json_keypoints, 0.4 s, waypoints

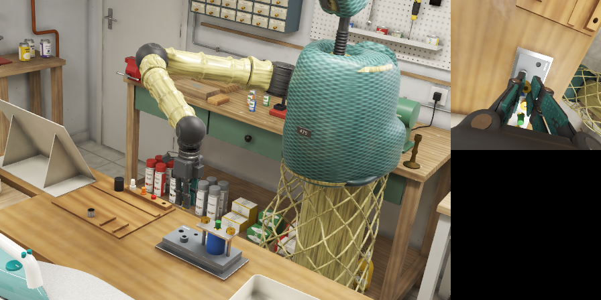R 733 -50 184, 0 -1 -100, -99 -14 0, 14. Camera 1878 1054 1042, -70 -59 -39, -67 74 9
{"arm": {"points": [733.0, -48.8, 304.0, 749.6, -47.4, 184.0, 716.2, -51.9, 184.0]}}

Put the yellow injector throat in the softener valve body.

{"arm": {"points": [735.9, -38.2, 246.0, 751.1, -36.4, 126.1, 721.3, -40.7, 126.0]}}
